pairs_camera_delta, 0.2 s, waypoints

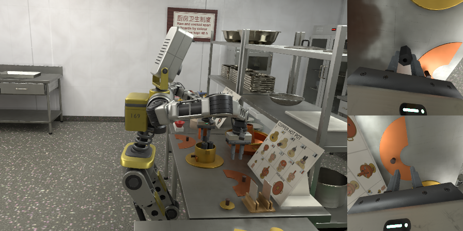R 304 200 1403, -5 96 27, -99 0 -16, 28. L 202 147 1873, -5 96 27, -100 -5 -1, 30. Base. Camera 690, 5 -96 -27

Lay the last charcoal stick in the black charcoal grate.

R: position x=+0 y=+0 z=+0 rotation rx=+0.2 ry=-0.5 rz=-0.2 | L: position x=+2 y=-36 z=-20 rotation rx=-0.2 ry=-0.5 rz=+0.3 grip=-10 | base forward=+0 left=+0 turn_left=+0.0
